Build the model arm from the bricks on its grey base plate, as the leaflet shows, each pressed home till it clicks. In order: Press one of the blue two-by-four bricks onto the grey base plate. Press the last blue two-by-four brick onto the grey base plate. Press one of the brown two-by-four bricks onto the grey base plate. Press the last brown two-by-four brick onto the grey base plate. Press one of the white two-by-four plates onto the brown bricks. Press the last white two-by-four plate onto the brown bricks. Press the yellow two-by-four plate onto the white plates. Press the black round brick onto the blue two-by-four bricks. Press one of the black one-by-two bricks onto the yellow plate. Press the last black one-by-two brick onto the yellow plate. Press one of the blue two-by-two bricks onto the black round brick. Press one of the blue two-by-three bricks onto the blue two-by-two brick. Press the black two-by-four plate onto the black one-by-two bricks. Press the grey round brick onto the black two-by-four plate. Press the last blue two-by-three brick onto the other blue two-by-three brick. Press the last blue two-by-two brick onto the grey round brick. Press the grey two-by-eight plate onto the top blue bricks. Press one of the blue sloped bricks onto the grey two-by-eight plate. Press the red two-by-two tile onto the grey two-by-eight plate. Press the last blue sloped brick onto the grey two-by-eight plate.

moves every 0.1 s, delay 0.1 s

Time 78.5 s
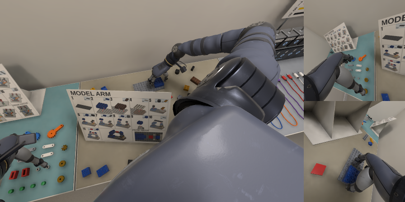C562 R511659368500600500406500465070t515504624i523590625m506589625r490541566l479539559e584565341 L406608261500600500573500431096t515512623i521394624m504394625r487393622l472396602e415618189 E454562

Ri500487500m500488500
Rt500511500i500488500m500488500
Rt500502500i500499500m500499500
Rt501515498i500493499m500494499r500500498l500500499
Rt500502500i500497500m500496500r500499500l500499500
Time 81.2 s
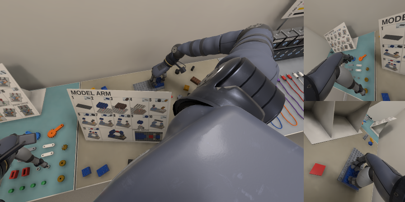C562 R511660368500600500406500466024t515526624i524565626m506565625r490540566l478539560e584566341 L406608261500600500573500431096t515512623i521394624m504394625r487393622l472396602e415618189 E454562

R501502500t499495500i500508500
Rt499495500i501507500m500503500
Rt500496500
hold
Rt500499500m500499500
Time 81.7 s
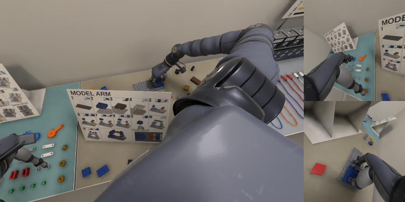C562 R511660368500600500406500465034t515523624i524574625m506571625r490540566l478539560e584566341 L406608261500600500573500431096t515512623i521394624m504394625r487393622l472396602e415618189 E454562

R501500499t501509499i499495499m500496499r500500498l501500499
R502491499t502519496i499490498m500491497r500500497l501500497
R504483501t502522494i499489498m500490497r500500498l501500498
R517486503500497500500t500509498i499496500m500497499l500500499
R533494504500494500500t499488503i500507502m500509502r500500501l500500501
R543500506500493500500t498475505i501513502m500515503r500500502l500500502
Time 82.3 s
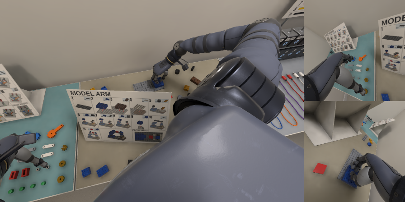C562 R515655368500600500407500464005t517542619i523564623m506561622r490540564l479539558e586561340 L406608261500600500573500431096t515512623i521394624m504394625r487393622l472396602e415618189 E454562

R547504507500492500500t499478503m500513502
R548506507499491500500
R548505507499490500500
R548503506500489500500
R548502507500489500500
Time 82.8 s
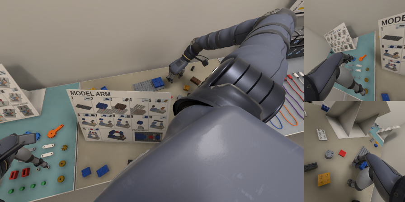C562 R539656372499600500414499449045t515517624i524577625m506577625r490540566l479539559e589555339 L406608261500600500573500431096t515512623i521394624m504394625r487393622l472396602e415618189 E454562

R547501507500489499500
R546500506500489499500
R542499506500489499500
R535500505500491500500
R526504504500493500500
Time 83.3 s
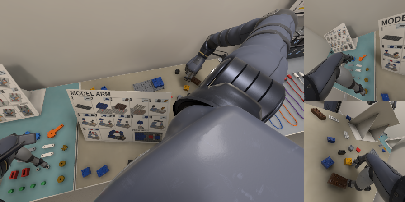C562 R565656376499600500426500433045t515516624i524577625m506577625r490540566l479539559e589556339 L406608261500600500573500431096t515512623i521394624m504394625r487393622l472396602e415618189 E454562

R518507502500495499500
R509505501
hold
hold
hold
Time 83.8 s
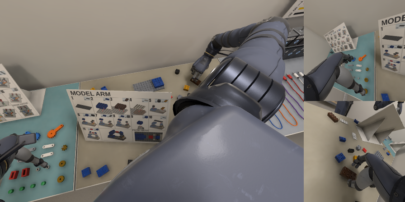C562 R573658377499600500431500427045t515516624i524577625m506577625r490540566l479539559e588560338 L406608261500600500573500431096t515512623i521394624m504394625r487393622l472396602e415618189 E454562

hold
hold
R500500501
hold
hold
hold
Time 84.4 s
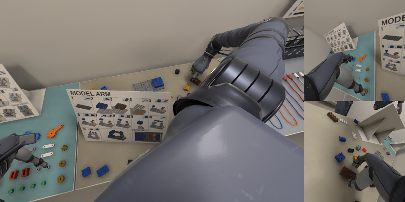C562 R573658377500600500431500427045t515516624i524577625m506577625r490540566l479539559e588560339 L406608261500600500573500431096t515512623i521394624m504394625r487393622l472396602e415618189 E454562

R499505500
R499511500
R500514499
R500514499
R500512500
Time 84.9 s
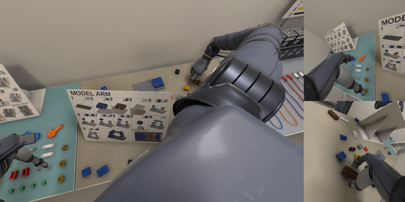C562 R573663377500600500431500427045t515516624i524577625m506577625r490540566l479539559e587564338 L406608261500600500573500431096t515512623i521394624m504394625r487393622l472396602e415618189 E454562

R500507500
R500503500
R500501500
hold
Rt500505500i500496500m500496500
Ri500495500
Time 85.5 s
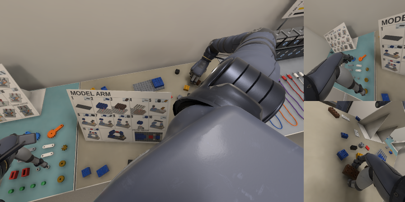C562 R573666377500600500431500427045t515516624i524577625m506577625r490540566l479539559e586568338 L406608261500600500573500431096t515512623i521394624m504394625r487393622l472396602e415618189 E454562

Rt500505500i500495500m500495500
Rt500504500i500495500m500495500
Ri500495500
Rt500503500i500495500m500496500
Rt500503500i500495500m500496500
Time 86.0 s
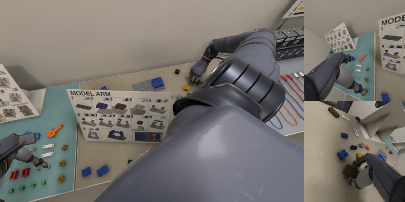C562 R573666377500600500431500427032t515523624i524569625m506570625r490540566l479539559e586568338 L406608261500600500573500431096t515512623i521394624m504394625r487393622l472396602e415618189 E454562

Rt500499500i500499500m500496500
Ri500499500m501500500
Rt501509499i499495499m500497499r500500499l500500499
Rt501520495i498490497m500494497r500500497l500500497
Rt502525493i498488496m499489496
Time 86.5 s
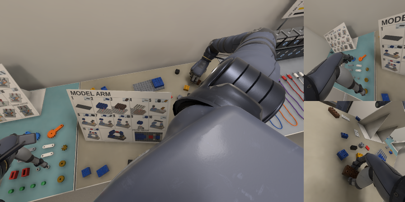C562 R573666377500600500431500427028t515524624i524566626m507567625r490540565l479539559e586568338 L406608261500600500573500431096t515512623i521394624m504394625r487393622l472396602e415618189 E454562

Rt502523493i498488496r500500497l501500497
Rt502523493i499487496m499488496r500500497l501501498
Rl501501498
Rr500500497l500500498
hold
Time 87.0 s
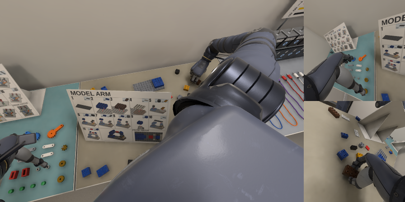C562 R573666377500600500431500427026t515525624i524566625m506566625r491540561l479540555e586568338 L406608261500600500573500431096t515512623i521394624m504394625r487393622l472396602e415618189 E454562

R500498500r499500497l500500498
R500488500
R498477499500501500500
R487474498500502500500r500501499l500501499
R473477495499503500500
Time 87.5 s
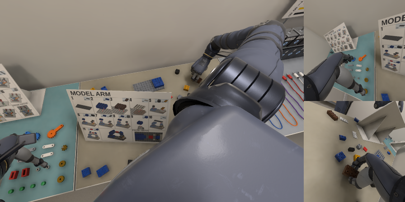C562 R572659377500600500431500428026t515525624i524566625m506566625r490540558l479540552e588563338 L406608261500600500573500431096t515512623i521394624m504394625r487393622l472396602e415618189 E454562

R460486493499504500500
R451495493500505500500m500489496r500501499l500501499
R447499492500506500500
R447500492500507501500
R448500491500507501500r500502499
